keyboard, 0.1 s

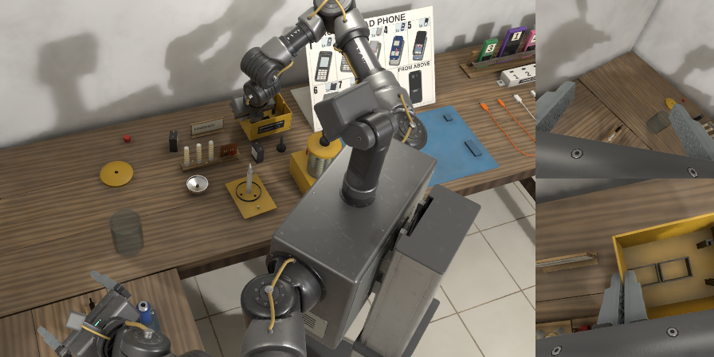R 21 1323 1320, -19 90 40, 91 0 42, 2. L -262 992 529, -67 40 63, 60 -21 77, 110. Base. Camera 1405, 5 77 64, 100 -7 0

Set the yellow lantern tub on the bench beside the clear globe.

R> a3 r13 s9 q4 x2
